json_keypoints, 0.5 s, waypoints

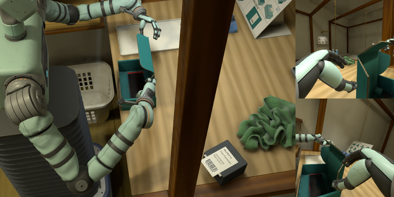R 424 -79 1000, -15 69 -71, 71 58 41, 48, tips 13 9 105, 18 69 105, 3 70 105. L 497 220 971, -14 -83 -54, -81 40 -42, 49, tips 13 -9 104, 18 -70 105, 4 -70 105. Base. Camera 309 -953 2082, 9 60 -79, 99 -17 -1
{"right": {"points": [441.9, -161.1, 1085.5, 400.0, -98.6, 985.9, 448.3, -59.1, 1013.9], "thumb": [12.8, 8.7, 104.6], "index": [17.6, 69.4, 105.2], "middle": [3.3, 70.0, 105.4]}, "left": {"points": [513.6, 319.8, 1035.1, 469.4, 233.7, 956.3, 525.1, 206.0, 985.1], "thumb": [13.2, -8.9, 104.3], "index": [18.2, -70.1, 105.4], "middle": [3.7, -69.9, 105.2]}, "base": [0.0, 0.0, 0.000]}

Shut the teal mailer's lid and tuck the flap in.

{"right": {"points": [479.1, -158.7, 1045.2, 442.2, -70.4, 965.2, 499.4, -46.8, 993.8], "thumb": [12.9, 8.5, 104.6], "index": [17.6, 69.6, 105.2], "middle": [3.3, 70.4, 104.6]}, "left": {"points": [513.8, 320.7, 1034.6, 469.1, 234.9, 955.6, 525.7, 206.7, 984.9], "thumb": [13.8, -8.7, 104.4], "index": [17.4, -69.7, 105.4], "middle": [3.7, -69.6, 105.1]}, "base": [0.2, 0.2, 0.000]}
